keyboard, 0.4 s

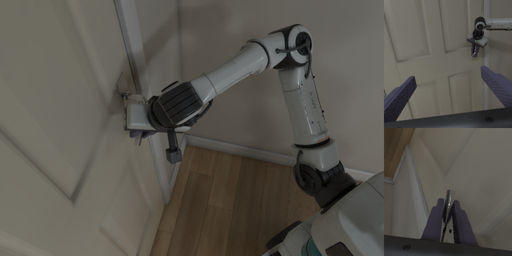R -136 635 394, -44 85 29, -90 -40 -18, 17. L 241 511 -133, -80 7 60, 60 -3 80, 128. Camera 1592, 0 84 54, 100 1 0

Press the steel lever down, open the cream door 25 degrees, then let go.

R> d11 s4 e1 x17
